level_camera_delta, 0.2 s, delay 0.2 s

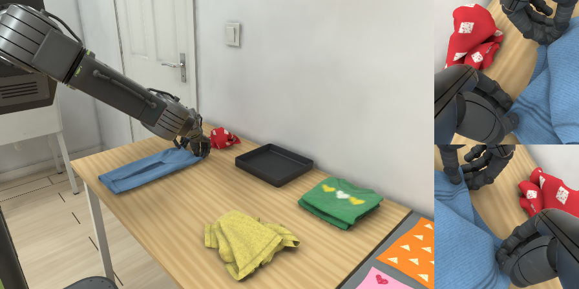R -80 537 1060, -1 100 -4, 36 4 93, 0, tips 13 42 99, 17 48 104, 3 47 103, -11 47 102, -24 48 92. L -156 538 1146, -4 100 -2, -96 -4 -28, 1, tips 15 -38 101, 17 -51 105, 4 -51 104, -11 -48 102, -23 -50 92. Base. Camera 1311, 0 42 91, 100 1 0

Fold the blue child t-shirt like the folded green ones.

R498501496500500500500t501508497i499490497m500497499r500497500l500498500 L496501499500500500499t500489495i500511497m500505499r500503500l500502500 B500500500
